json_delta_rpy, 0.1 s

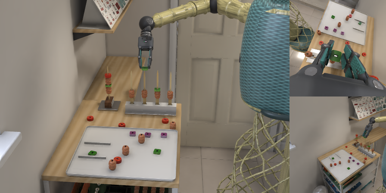R 690 -170 296, -10 61 -79, 99 16 0, 33. Base. Camera 213 1756 1049, 22 -88 -43, -97 -24 0

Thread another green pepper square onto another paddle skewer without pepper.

{"arm": {"position": {"x": 2.0, "y": -4.3, "z": -3.6}, "rotation": {"roll": 0.0, "pitch": -0.3, "yaw": 0.0}, "grip": 0.20}}
